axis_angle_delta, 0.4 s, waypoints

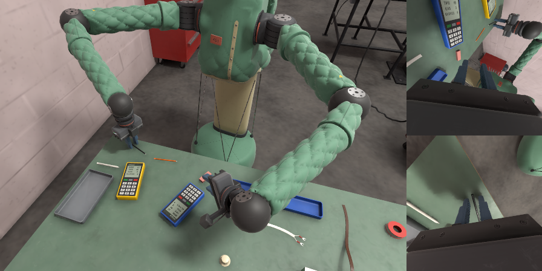R 765 -163 14, 0 0 -100, -97 24 0, 20. L 891 240 155, -47 -67 -57, -31 -47 82, 28. Camera 1252 386 761, -63 -29 -72, -42 91 0

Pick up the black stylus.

right position: 0.0 0.0 -0.6; gripper: 0.0
left position: 0.0 0.0 0.0
